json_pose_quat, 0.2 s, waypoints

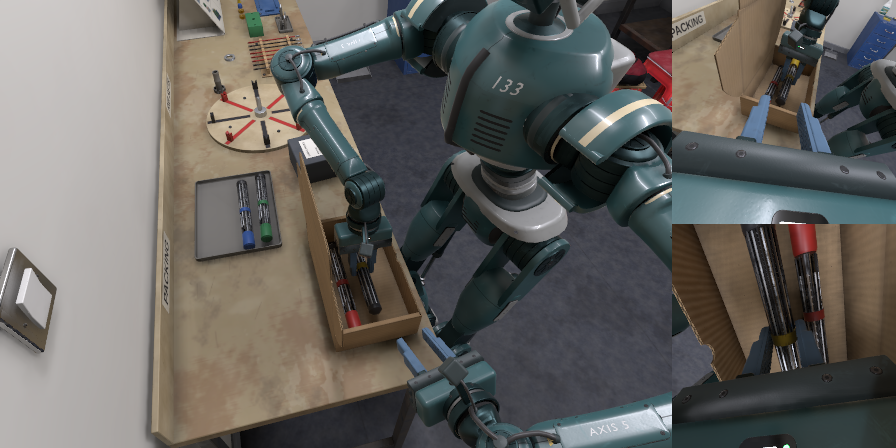R 341 25 61, 8 16 -98, 98 -18 5, 28. L 375 274 213, -2 -93 -38, -100 2 1, 34. Base. Camera 594 487 849, -25 -59 -77, -91 41 -2
{"right": {"position": [0.341, 0.025, 0.061], "rotation": [0.036, -0.765, -0.637, -0.083], "gripper": 0.028}, "left": {"position": [0.375, 0.274, 0.213], "rotation": [0.400, 0.582, -0.591, 0.388], "gripper": 0.034}, "base": [0.000, 0.000, 0.000]}

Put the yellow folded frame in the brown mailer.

{"right": {"position": [0.343, 0.028, 0.037], "rotation": [0.036, -0.765, -0.637, -0.084], "gripper": 0.021}}
